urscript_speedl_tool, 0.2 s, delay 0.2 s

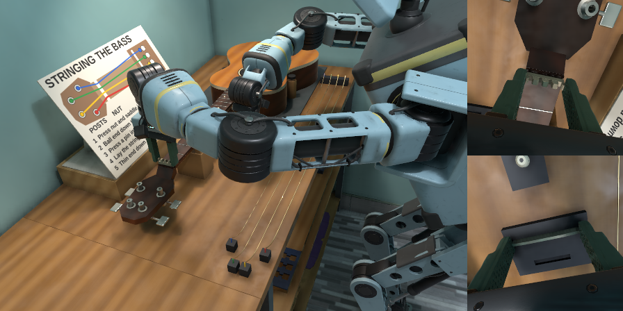R -1 659 907, 1 100 0, 91 0 -41, 75. L -213 548 763, 0 100 1, -91 -1 41, 43. Base. Camera 676, -4 59 81, 100 8 0

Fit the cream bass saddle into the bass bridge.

speedl(in_tool([0.000, 0.000, 0.000, 0.00, 0.00, 0.00]), a=5) # right
rq_move(104) # right
speedl(in_tool([0.005, -0.001, 0.012, 0.00, 0.00, 0.00]), a=5) # left
rq_move(178) # left
set_base([0.000, 0.000, 0.00])
